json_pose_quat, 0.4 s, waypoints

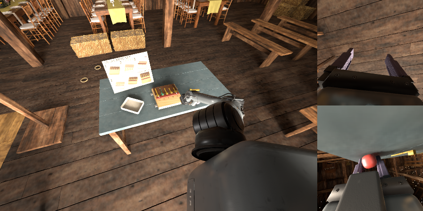R -58 -778 21, -62 -54 -57, 65 -76 0, 37. L 434 140 23, 8 -7 -99, -99 -8 -8, 94. Head -80 53. Camera 173 -73 819, 11 -59 -80, -98 -18 0
{"right": {"position": [-0.058, -0.778, 0.021], "rotation": [0.161, 0.832, 0.309, -0.432], "gripper": 0.037}, "left": {"position": [0.434, 0.140, 0.023], "rotation": [0.001, -0.731, 0.680, -0.056], "gripper": 0.094}, "head": [-1.394, 0.927]}

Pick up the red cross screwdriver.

{"right": {"position": [-0.058, -0.778, 0.025], "gripper": 0.000}, "left": {"position": [0.437, 0.138, 0.025], "rotation": [0.006, -0.720, 0.691, -0.060]}}
